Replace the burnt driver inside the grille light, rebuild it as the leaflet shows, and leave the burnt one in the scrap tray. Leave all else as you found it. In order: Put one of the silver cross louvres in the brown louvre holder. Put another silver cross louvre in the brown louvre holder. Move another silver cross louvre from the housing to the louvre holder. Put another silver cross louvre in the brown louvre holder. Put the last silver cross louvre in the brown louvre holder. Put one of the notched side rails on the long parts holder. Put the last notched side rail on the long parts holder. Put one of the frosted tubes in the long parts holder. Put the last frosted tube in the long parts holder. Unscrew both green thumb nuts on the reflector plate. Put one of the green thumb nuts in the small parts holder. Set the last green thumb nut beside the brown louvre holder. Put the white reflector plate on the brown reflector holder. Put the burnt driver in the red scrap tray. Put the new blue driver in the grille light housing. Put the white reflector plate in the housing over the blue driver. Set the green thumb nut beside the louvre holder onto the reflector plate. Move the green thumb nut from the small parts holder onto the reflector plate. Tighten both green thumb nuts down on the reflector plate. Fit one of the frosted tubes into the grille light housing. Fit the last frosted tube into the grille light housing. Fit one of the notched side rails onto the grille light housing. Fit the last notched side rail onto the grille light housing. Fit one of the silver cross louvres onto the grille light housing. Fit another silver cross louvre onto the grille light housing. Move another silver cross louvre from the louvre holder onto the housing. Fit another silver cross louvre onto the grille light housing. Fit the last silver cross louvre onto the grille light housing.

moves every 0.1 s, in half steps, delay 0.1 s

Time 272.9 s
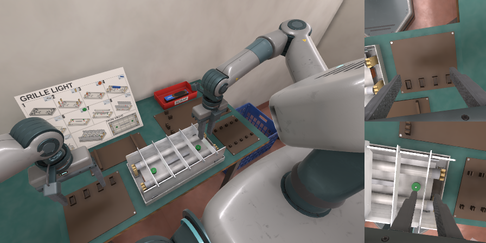C548 R530649374500600500585500553064e602563415 L430641307500600500415500447099e390563233

R565464536500500500536
R590468548e622496481
R605470554e642502472
R613474560e650510462
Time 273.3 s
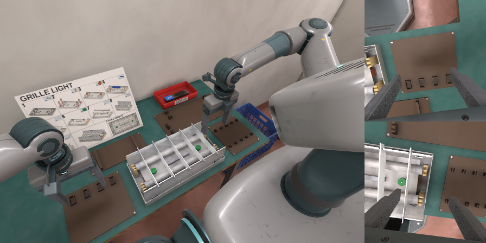C548 R543644382500600500585500553100e622562412 L430641307501600500415500447099e390563233

R611476560e642518456
R602478555e627520454
R588480547e607522456
R568484535e574514465
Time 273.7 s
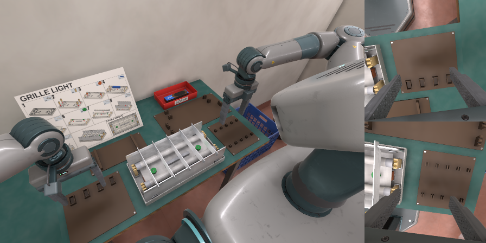C548 R562640391499600500585501553100e646566404 L430641307500600500415500447099e390563233

R544488524
R523492511
hold
hold
